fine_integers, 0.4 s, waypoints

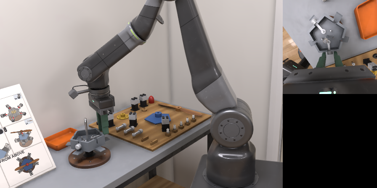R 487 -23 912, -1 0 -100, 72 -69 -1, 26. Base. Camera -26 988 1424, 32 -89 -33, -94 -32 -6
48685,-2275,91154,-28814,-12306,118,2558,0,0,0

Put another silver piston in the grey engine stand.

44943,-9891,92154,-27713,-14698,17,2859,1,-9,5
